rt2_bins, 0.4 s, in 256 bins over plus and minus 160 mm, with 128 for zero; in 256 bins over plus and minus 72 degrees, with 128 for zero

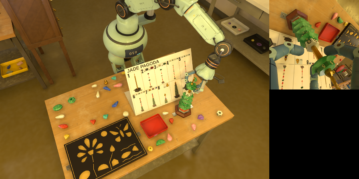R 601 69 220, 1 -45 -89, -1 -89 45, 44, tips 0 -30 133, 26 15 133, -27 15 133. Base. Camera 1027 -472 1029, -55 26 -79, 45 89 -2

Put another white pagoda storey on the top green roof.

0 128 128 96 128 128 128 176 128 128 128 128 128 128 128 128 128 128 128 128
